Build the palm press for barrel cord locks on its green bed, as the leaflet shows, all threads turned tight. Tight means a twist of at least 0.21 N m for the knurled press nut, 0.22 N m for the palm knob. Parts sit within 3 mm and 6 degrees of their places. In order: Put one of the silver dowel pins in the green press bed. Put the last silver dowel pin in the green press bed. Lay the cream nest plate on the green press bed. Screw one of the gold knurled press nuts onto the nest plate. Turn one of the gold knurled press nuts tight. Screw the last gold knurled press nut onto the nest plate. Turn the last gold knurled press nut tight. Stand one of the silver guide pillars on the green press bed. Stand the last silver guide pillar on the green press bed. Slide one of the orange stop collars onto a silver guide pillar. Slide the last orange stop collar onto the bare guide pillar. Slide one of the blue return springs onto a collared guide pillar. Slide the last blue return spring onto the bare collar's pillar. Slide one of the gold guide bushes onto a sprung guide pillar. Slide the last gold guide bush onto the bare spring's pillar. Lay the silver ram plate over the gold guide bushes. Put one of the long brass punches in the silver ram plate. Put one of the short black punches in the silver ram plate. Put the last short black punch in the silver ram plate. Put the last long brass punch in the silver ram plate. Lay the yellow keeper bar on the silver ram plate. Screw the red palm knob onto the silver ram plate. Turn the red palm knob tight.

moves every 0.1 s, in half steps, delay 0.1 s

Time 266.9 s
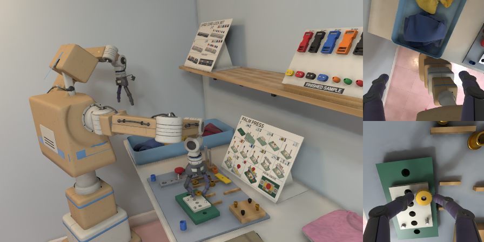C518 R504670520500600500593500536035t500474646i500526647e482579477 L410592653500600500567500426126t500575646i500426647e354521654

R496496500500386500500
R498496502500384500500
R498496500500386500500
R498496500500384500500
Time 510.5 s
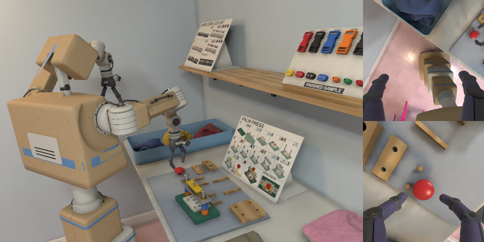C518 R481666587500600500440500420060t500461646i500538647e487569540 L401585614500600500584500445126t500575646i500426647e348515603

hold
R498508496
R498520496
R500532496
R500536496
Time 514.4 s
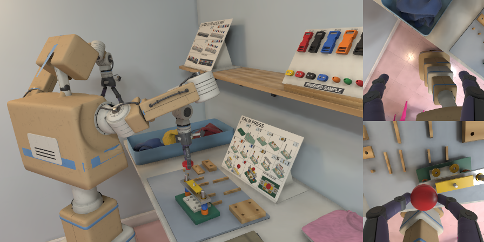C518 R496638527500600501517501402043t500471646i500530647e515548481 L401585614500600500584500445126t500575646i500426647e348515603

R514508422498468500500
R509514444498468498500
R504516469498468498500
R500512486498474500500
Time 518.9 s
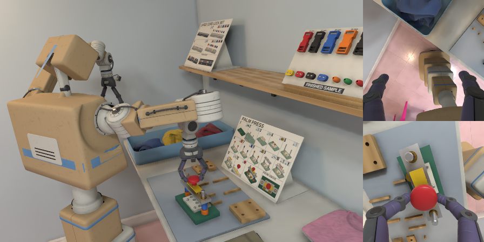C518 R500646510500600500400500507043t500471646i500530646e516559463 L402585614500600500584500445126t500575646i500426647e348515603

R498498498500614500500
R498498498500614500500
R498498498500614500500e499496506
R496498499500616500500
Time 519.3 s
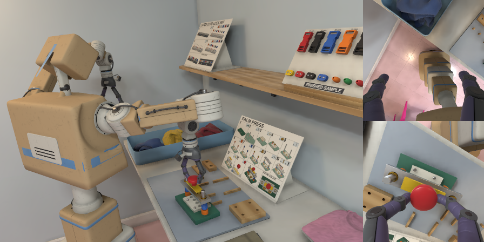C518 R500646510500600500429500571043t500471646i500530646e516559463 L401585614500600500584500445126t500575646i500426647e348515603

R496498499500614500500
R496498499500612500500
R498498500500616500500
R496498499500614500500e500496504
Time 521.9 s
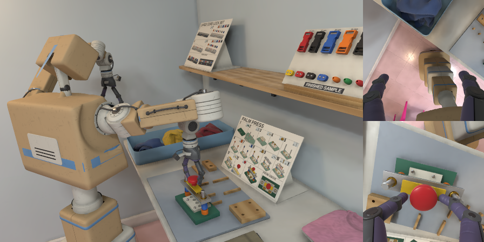C518 R500647510499600500442500581057t500463646i500536646e516559463 L402585614500600500584500445126t500575646i500426647e348515603

R498496500500386500500
R498498500500384500500e500498504
R498498500500384500500
R498496500500386500500
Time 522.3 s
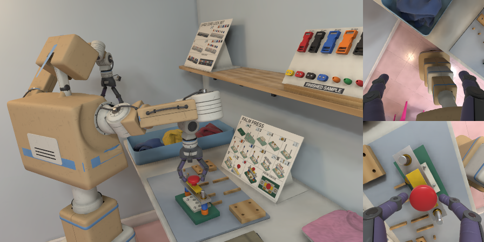C518 R500647510500600500400500502057t500463646i500536646e516559464 L402585614500600500584500445126t500575646i500426647e348515603

R496496499502384500500e498498502
R496498499502386500500
R498498498500384500500
R498496498500384498500
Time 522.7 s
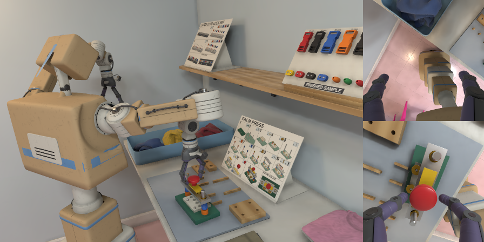C518 R500647510500600500423500436057t500463646i500536646e516558463 L402585614500600500584500445126t500575646i500426647e348515603

R498496500500386500500e502496500
R498496500502384500500
R498496500502386500500
R498496498500386500500
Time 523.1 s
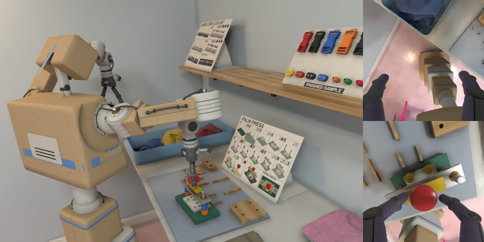C518 R500647510499600500497500400057t500463646i500536646e516559463 L402585614500600500584500445126t500575646i500426647e348515603

R498498498500384500500e499494508
R496498500500384500500
R498496500502384500500
R498496498500384500500
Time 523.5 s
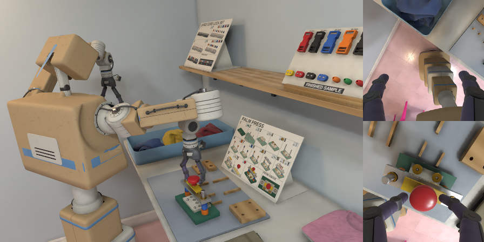C518 R500647510499600500571500429057t500463646i500536646e516558464 L402585614500600500584500445126t500575646i500426647e348515603

R498498498500384500500
R496498500500392500500e501494508
R498498500502428500500
R498496498
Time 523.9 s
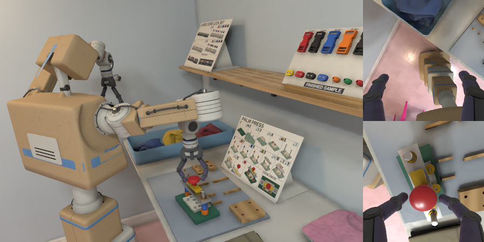C518 R500647510499600500599501513057t500463646i500536646e516558464 L402585614500600500584500445126t500575646i500426647e348515603

R498496498500496500500
hold
hold
R496496499t500505500i500495500
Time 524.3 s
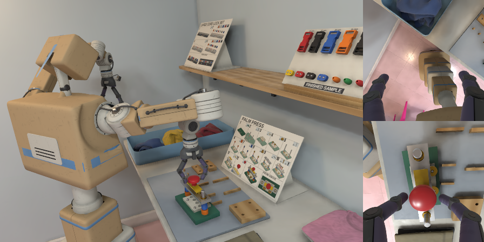C518 R500647510499600500597501526057t500463646i500536646e516558463 L402585614500600500584500445126t500575646i500426647e348515603

R496496499500502500500
R496496499500506500500
R496496499500514500500t500504500i500495500
R496496499500550498500t500505500i500495500
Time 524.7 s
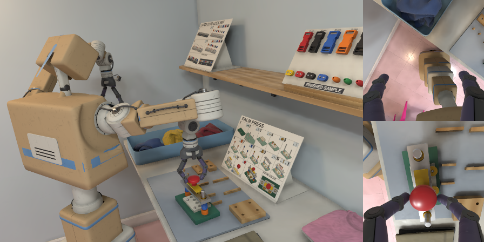C518 R500647510499600500597501524049t500467646i500532646e516558463 L402585614500600500584500445126t500575646i500426647e348515603

R498496500500590498500t500500501i500499500
R498496500500612500500t500505499i500491498
R498498500500616500500t500511497i500483495e500498504
R496498499500614500500t500516495i500477493
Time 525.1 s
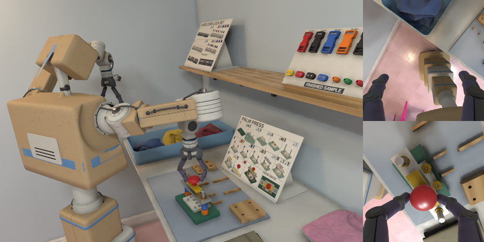C518 R500646510500600500595500470046t500468646i500531647e516559463 L401585614500600500584500445126t500575646i500426647e348515603

R496496499500616500500
R496496499500618500500t500516496i500477494e499496504
R498496500500614500500
R498496500500616500500
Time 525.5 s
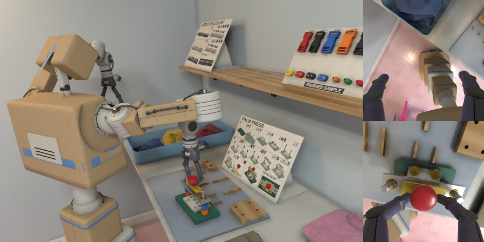C518 R500647510499600500543500410043t500470646i500530646e516559463 L402585614500600500584500445126t500575646i500426647e348515603

R496498499500616500500i500476493
R496498499498618500500e501496508
R496496500498618500500
R498498500500616500500
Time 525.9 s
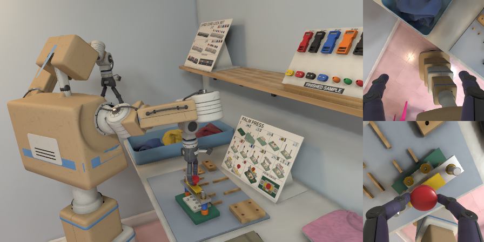C518 R500647510500600500463500407043t500470646i500530646e516559463 L402585614500600500584500445126t500575646i500426647e348515603

R498498498500614498500
R496496499500616500500e499496506
R496498500500616500500
R498498500500616500500
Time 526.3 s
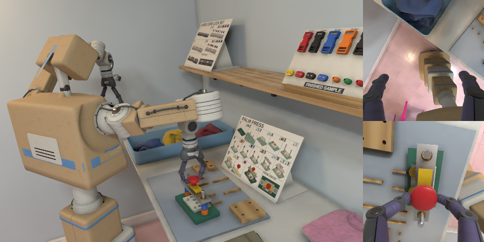C518 R500647510500600500406500465043t500470646i500530646e516559463 L401585614500600500584500445126t500575646i500426647e348515603

R498496500500618500500
R498498500500614500500
R498498500500614500500e499494508
R498498500500616500500
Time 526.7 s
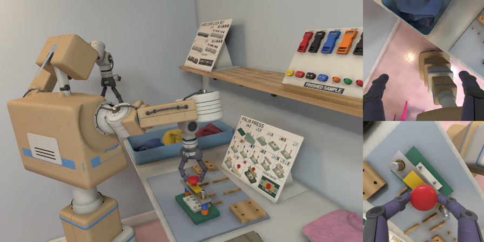C518 R500647510500600500411500546043t500470646i500530646e516559463 L401585614500600500584500445126t500575646i500426647e348515603

R498496500500616500500
R498498498500616500500
R496498499500616500500
R496498499500616500500e499496506
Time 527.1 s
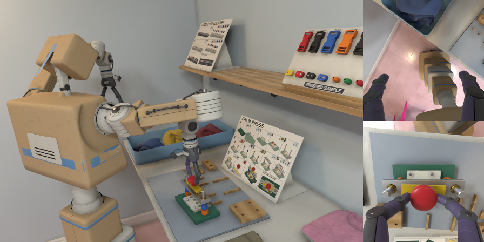C518 R500647510500600500473500596043t500470646i500530646e516559464 L402585614500600500584500445126t500575646i500426647e348515603

R498498498500614500500
R498496500500616500500
R498498498500606500500
R498498498500568500500
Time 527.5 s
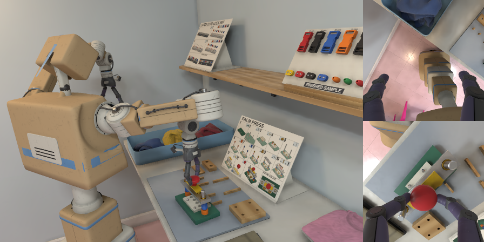C518 R500647510500600500553500585043t500470646i500530646e516559464 L401585614500600500584500445126t500575646i500426647e348515603

R498498498500526500500
hold
hold
Rt500512497i500482496
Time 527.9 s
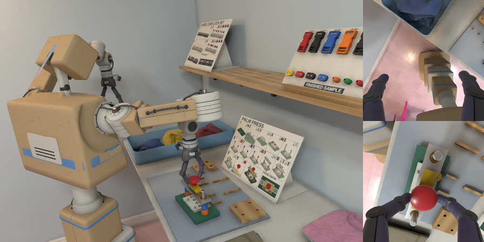C518 R500647510499600500576500565043t500470646i500530646e516559463 L401585614500600500584500445126t500575646i500426647e348515603

Rt500504499i500494499
R498496498500496500500t500499500i500501500
R498498498500486500500t500497500i500503500
R498498500500448500500t500495500i500505500e501492506
R498498500500410500500t500494500i500506500
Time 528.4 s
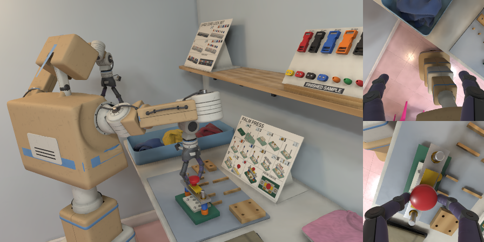C518 R500647510499600500571501571048t500468646i500532646e516559463 L402585614500600500584500445126t500575646i500426647e348515603

R498496500500390500500i500504500
R496496499500388500500t500498500
R496496499502386500500
R496496500502384500500e500494500
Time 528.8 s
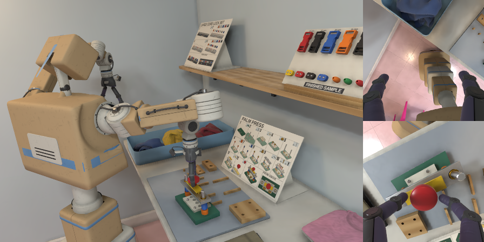C518 R500647510499600499500501600057t500463646i500537646e516559464 L402585614500600500584500445126t500575646i500426647e348515603

R498496500500386500500
R498496500500386498500
R498498498500386500500
R498498498500384500500
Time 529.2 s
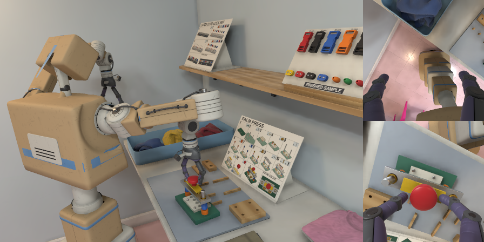C518 R500647510500600500426500567057t500463646i500537646e516559464 L401585614500600500584500445126t500575646i500426647e348515603

R496496499500386500500e500494504
R496496500500386500500
R496496500500384500500
R498498498502386500500
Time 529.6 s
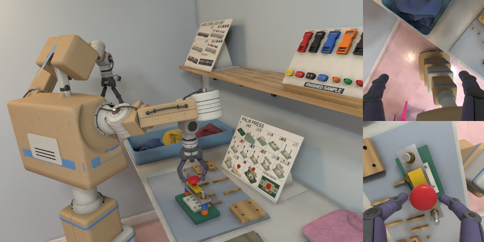C518 R500647510500600500400500502057t500463646i500537646e516558464 L402585614500600500584500445126t500575646i500426647e348515603

R498498498502386500500e500498498
R498498498500386500500
R498496500500386498500
R498496500502386498500
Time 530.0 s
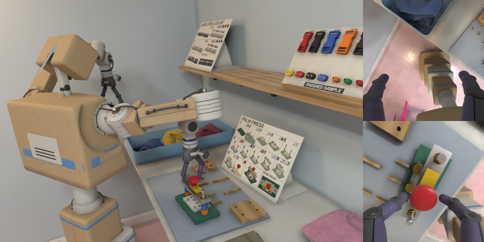C518 R500647510499600500439499421057t500463646i500537646e516558464 L402585614500600500584500445126t500575646i500426647e348515603

R496496499502386500500e498498502
R496496499500384500500
R498496498500384500500
R498498498500386500500
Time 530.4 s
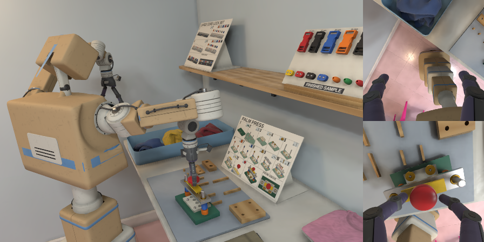C518 R500647510500600500507500400057t500463646i500537646e516558464 L402585614500600500584500445126t500575646i500426647e348515603

R498498498500384500500e500498502
R498496500502386500500
R498496500502384500500
R496496499500386500500
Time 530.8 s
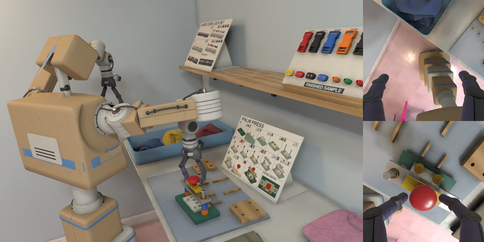C518 R500647510499600500584501446057t500463646i500537646e516559463 L402585614500600500584500445126t500575646i500426647e348515603

R496498500500386500500e501494508
R498498500500390500500
R498496500500432500500
R498496498
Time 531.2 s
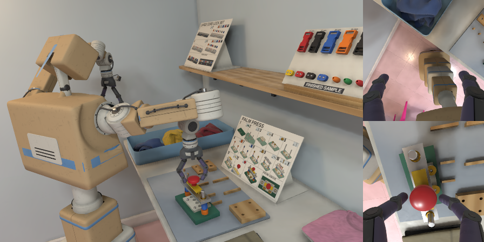C518 R500647510499600500599501514057t500463646i500537646e516558464 L402585614500600500584500445126t500575646i500426647e348515603

hold
hold
Rt500505500i500495500
hold
R496496500500504500500t500505500
